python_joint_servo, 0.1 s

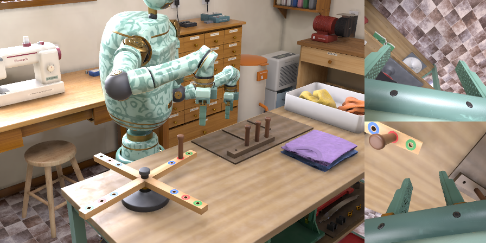R joints 72 80 -53 121 136 -129 76, 392 -395 999, 0 -4 -100, -17 99 -4, 46. L joints 13 -6 23 111 53 -148 34, 377 339 735, 0 0 -100, 0 100 0, 110. Torso joints 290. Base. Camera 665 -1674 1552, -24 89 -40, 97 26 0
right.servo_j([1.263, 1.390, -0.921, 2.106, 2.379, -2.255, 1.329])
right.gripper.move(0.046)
left.servo_j([0.229, -0.099, 0.404, 1.945, 0.919, -2.579, 0.599])
left.gripper.move(0.110)
torso.move(0.290)
base.move(0.000, 0.000, 0.000)

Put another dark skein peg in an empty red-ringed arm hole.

right.servo_j([1.387, 1.214, -1.024, 2.047, 2.395, -2.321, 1.479])
left.servo_j([0.230, -0.100, 0.406, 1.946, 0.921, -2.583, 0.600])
